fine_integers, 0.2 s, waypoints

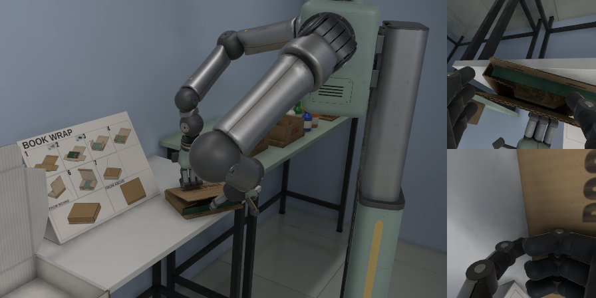R 490 -136 32, 10 -14 -98, -60 78 -18, 0, tips 0 0 145, 23 11 108, 0 11 108, -23 11 108. L 306 -8 65, 33 -65 -69, 74 63 -23, 105, tips 0 62 145, 23 -60 147, 0 -61 147, -23 -60 147. Base. Camera 43 1305 704, 21 -92 -34, -97 -23 4
49042,-13581,3197,-9962,29128,-2642,0,0,14,14451,2303,1119,10833,0,1118,10776,-2303,1087,10796,30563,-779,6478,9207,22604,-6891,10514,0,6176,14541,2303,-5962,14710,0,-6107,14670,-2303,-5995,14695,0,0,0

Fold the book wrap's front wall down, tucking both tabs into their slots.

49107,-13524,2642,-9847,28802,-3537,0,0,3,14447,2303,1310,11049,0,1116,10836,-2303,1065,10822,31596,-2071,8134,7758,23075,-6610,10158,0,6189,14441,2303,-5701,14712,0,-5651,14672,-2303,-5679,14696,-17,10,0
